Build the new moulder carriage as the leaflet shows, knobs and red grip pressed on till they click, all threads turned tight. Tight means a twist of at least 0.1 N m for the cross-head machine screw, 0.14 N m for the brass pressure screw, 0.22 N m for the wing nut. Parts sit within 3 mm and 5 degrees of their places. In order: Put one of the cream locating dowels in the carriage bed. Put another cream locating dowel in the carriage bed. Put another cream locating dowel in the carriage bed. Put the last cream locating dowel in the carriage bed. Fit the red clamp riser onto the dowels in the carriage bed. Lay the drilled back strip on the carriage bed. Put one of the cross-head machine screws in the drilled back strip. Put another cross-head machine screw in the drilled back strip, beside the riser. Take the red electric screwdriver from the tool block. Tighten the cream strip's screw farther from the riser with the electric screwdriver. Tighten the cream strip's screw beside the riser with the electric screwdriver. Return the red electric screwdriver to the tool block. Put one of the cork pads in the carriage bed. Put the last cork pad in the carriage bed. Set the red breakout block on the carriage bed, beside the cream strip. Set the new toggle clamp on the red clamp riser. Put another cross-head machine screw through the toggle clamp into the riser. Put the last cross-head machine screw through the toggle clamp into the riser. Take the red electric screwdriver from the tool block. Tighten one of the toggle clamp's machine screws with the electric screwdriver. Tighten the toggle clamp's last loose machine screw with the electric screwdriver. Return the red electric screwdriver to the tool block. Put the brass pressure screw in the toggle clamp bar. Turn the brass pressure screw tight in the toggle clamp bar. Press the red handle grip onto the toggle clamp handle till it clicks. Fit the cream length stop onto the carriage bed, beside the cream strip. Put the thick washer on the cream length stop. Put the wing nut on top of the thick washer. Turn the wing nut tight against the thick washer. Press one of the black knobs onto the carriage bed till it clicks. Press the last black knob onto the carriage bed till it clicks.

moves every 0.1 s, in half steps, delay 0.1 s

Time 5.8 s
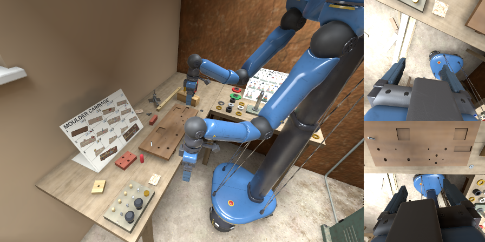C539 R525637472500600500521500598094e598603491 L521652360500600500521500598094e594612387

hold
R508498523500502506500
R523494560500506516500
R536490592502510522500
R545488608506514521500
R548490613507514517500
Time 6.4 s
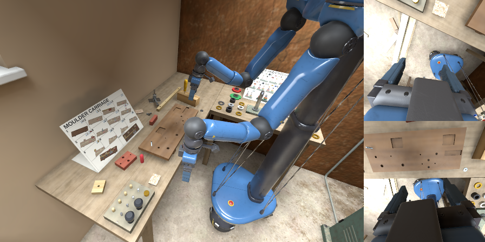C539 R530635487487599501526502596094e608608497 L521652360500600500521500598094e594612387

R547490616508514512500
R547490616509514510500
R548490613508514506500
R549488615507514504500
R549488617507512502500
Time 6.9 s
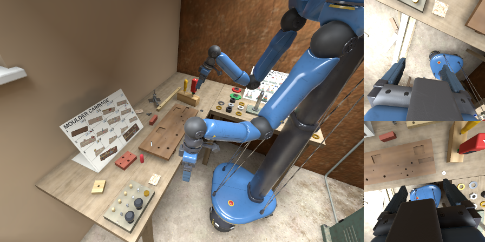C539 R544632519478597510539500592094e625615505 L521652360500600500521500598094e594612387

R551490617506512500500
R551490615504514501500
R551490615503514503500
R549490615504512505500
R549488615504512507500
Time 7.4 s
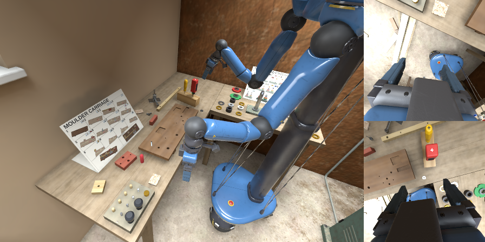C539 R558629551476596516550498587094e632616511 L521652360500600500521500598094e594612387

R549488615505514511500
R544490604505512511500
R537490587504510507500
R522494558504506505500
R509498525
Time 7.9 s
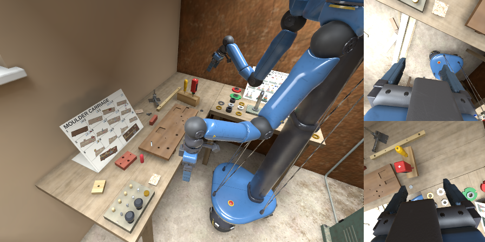C539 R570626578470593521558500581094e634616517 L521652360500600500521500598094e594612387

hold
hold
hold
hold
B501501499
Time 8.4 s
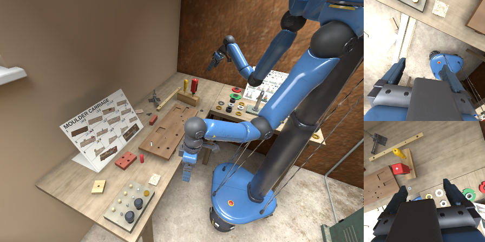C539 R570626579469593522559500581094e634616518 L521652360500600500521500598094e594612387

B505502497
B510504495
B515507493
B520509491
B524511488
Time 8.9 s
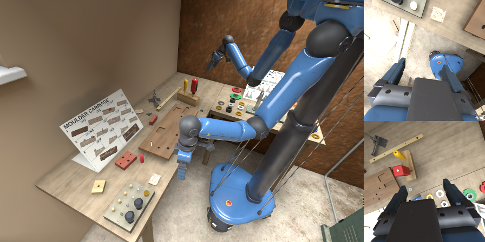C539 R568626580470593523560500580094e631616517 L515652362500600500523500597094e589612387

B528512486
R498500501 B531513485
B533514484
B534515483
B535516483
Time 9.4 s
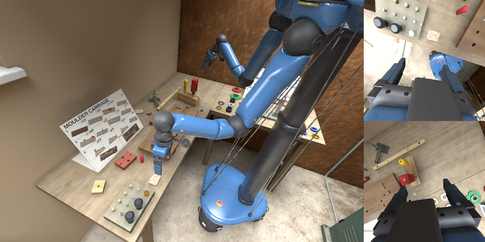C539 R557626582471593524565500576094e617616515 L492652367500600500529500596094e569612388

B536516483
B536515482
B534515483
B532514484
B530513485
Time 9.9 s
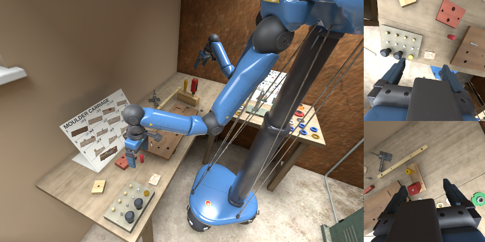C539 R544626584473593526570500572094e601616514 L465652374500600500535500594094e544612390

B527511487
B522510489
B518508491
B514507493
B509504496
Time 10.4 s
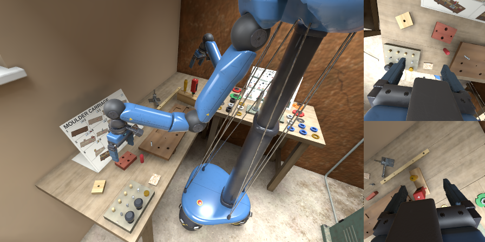C539 R537626586474593527573500569094e589616514 L448652380500600500539500592094e526612392

hold
L504496500
hold
hold
hold
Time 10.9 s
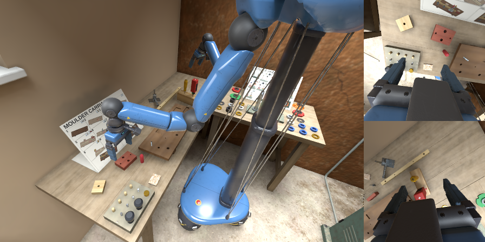C539 R537626586474593527573500568094e587616514 L447652380500600500540500592094e523612393

hold
L496524470499486503460
L498546438498470505460
L499560418498460510460
L497566410499456512500
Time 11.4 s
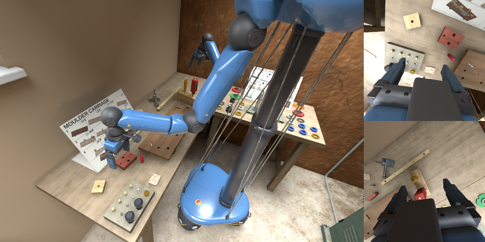C539 R536626586474593527573500568094e587616514 L446659372497600499525501597094e524612391

L497568405499454512500
L496568406497454513460
L496570406499454512463
L495568409501456511500
L496556421501462511500
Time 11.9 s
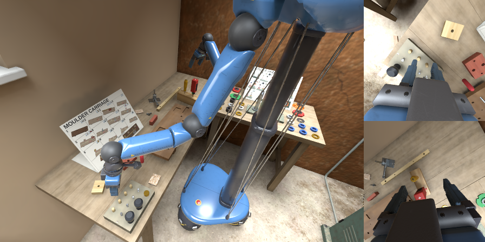C539 R536626586474593527573500568094e587616514 L445679346488599496481501598031e524611384

L498542438500470509500
L498522465498484505500
L499504489
hold
hold
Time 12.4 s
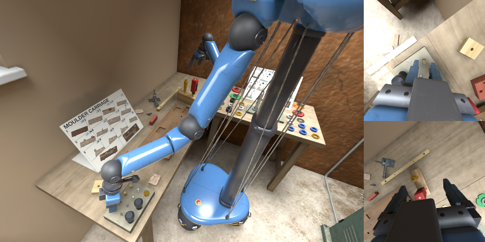C539 R536626586474593528573500568094e587616514 L445686335484599494464500593030e521608378

hold
hold
L497518499
L495534498
L492538497
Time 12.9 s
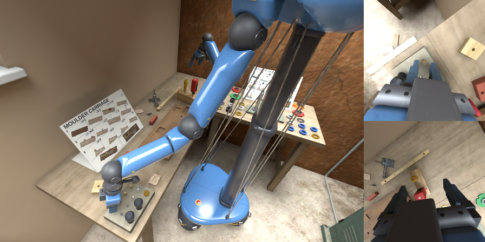C539 R536626586474593527573500568094e587616514 L445689335484599494464500593030e520608377

L494532496501498502500
L497518499
hold
L500500500
L502500499500500500470
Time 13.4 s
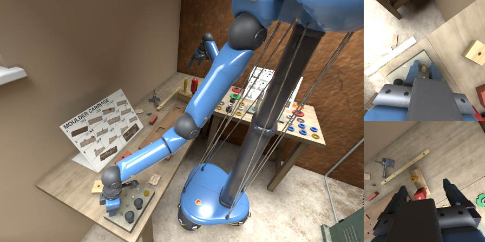C539 R536626586474593527573500568094e587616514 L443695334483598494463500593030e517606375

hold
hold
hold
hold
hold
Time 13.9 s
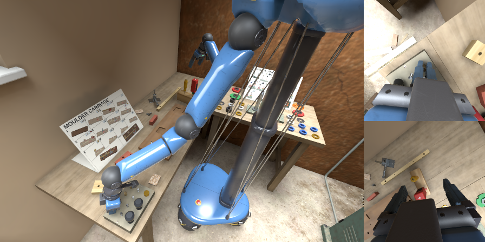C539 R536626586474593527573500568094e587616514 L443695334483598494463500593011e517606375

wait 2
L500480500
L502458504500502500500
L509446522500506500500
L519444547499512498500
L534466581499520498500
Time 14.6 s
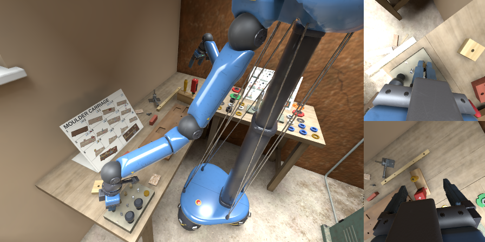C539 R536626586474593528573500568094e587616514 L444687336483598494465500594010e521609378

L546490609502526499500
L550500623502528499500
L550500623502530499500
L550502623502530499500
L550502623502530499500
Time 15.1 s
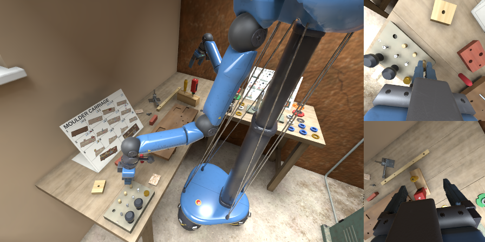C539 R536626586474593528573500568094e587616514 L456682365483599498488500599010e541616393

L552502622502528499500
L550502623502528499500
L551502624500530500500
L551502624501530502500
L550500623503530501500
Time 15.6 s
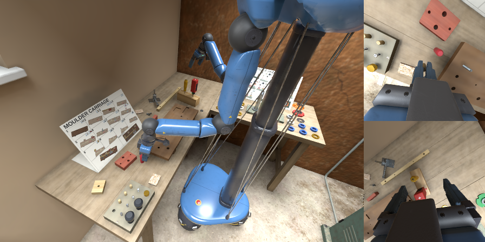C539 R536626586474593528573500568094e587616514 L470683398484599502516501599010e559618398

L549502616503528501500
L539516592503522501500
L526526561503514501500
L512520530502508499500
hold
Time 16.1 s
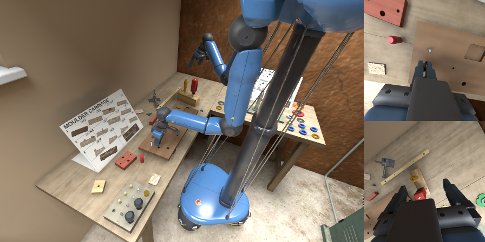C539 R536626586474593527573500568094e587616514 L481685425483598506537501593010e565617394

hold
hold
L501508502
L499516503
L498520501
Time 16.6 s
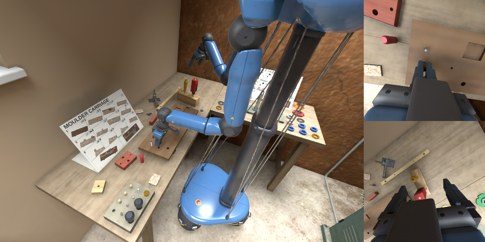C539 R536626586474593527573500568094e587616514 L482687426484598507538500592010e565617394

L498520501
L500522500
L500520500
L500512500
hold
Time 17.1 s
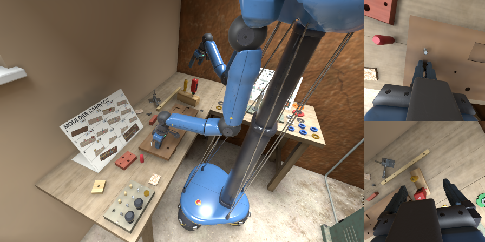C539 R536626586474593527573500568094e587616514 L482693426484598506538500592010e564617395

hold
hold
L500506500502500499514
hold
hold
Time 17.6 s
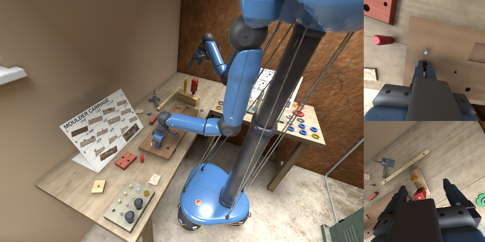C539 R537626586474593527573500568094e587616514 L482693426484598507538500592010e564617395

hold
hold
hold
hold
hold
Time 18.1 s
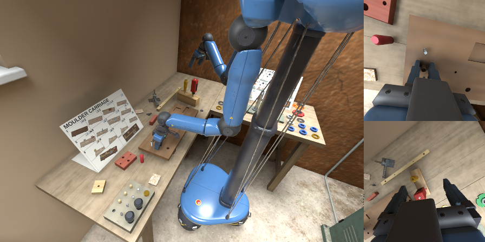C539 R536626586474593527573500568094e587616514 L482693427484598507538500592024e564617395

L500478500
L496458493500498500506
L480456456501488497500
L466468414501478493500
L458480394500472491500
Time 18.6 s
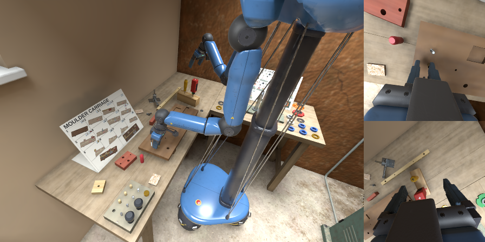C539 R536626586474593527573500568094e587616514 L479686420485599507532498595024e564617395

L455490388501470493500
L454500386501470493500
L454504386498470492500
L454504386498470492500
L456506385498470492500
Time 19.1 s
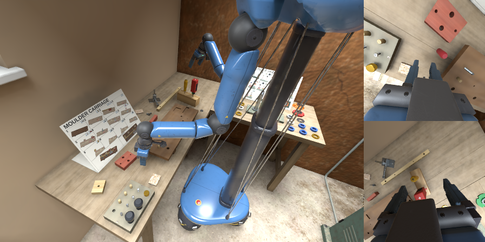C539 R536626586474593527573500568094e587616514 L466684389491599505504496600030e552618398

L455506384496470493500
L455504384496470493500
L454504386496470493500
L455506388496470493500
L461504403497474495500
